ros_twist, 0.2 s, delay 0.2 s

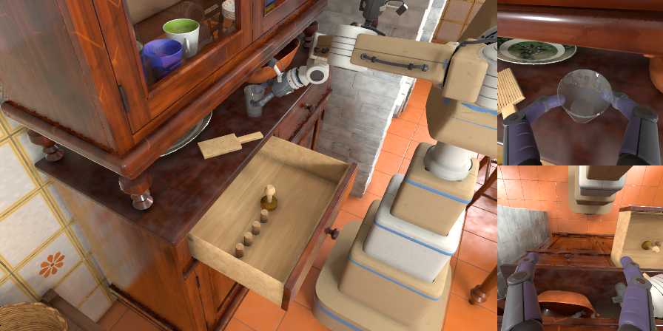R 346 -113 383, 0 0 -100, 0 100 0, 126, tips 0 -74 146, 0 74 147. L 613 107 230, 79 21 -57, 26 -97 1, 53, tips 0 40 142, 0 -29 131. Camera 123 956 885, 37 -61 -70, -86 -51 0

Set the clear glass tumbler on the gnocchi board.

right_twist: {linear: {x: -0.001, y: -0.003, z: 0.000}, angular: {x: 0.00, y: 0.00, z: 0.00}}
right_gripper: {position: 0.126}
right_thumb: {thumb_x: 0.000, thumb_y: 0.000, thumb_z: 0.000}
right_index: {index_x: 0.000, index_y: 0.000, index_z: 0.000}
left_twist: {linear: {x: 0.005, y: 0.200, z: 0.024}, angular: {x: 0.00, y: 0.00, z: 0.00}}
left_gripper: {position: 0.037}
left_thumb: {thumb_x: 0.000, thumb_y: 0.001, thumb_z: -0.011}
left_index: {index_x: 0.000, index_y: -0.001, index_z: 0.007}
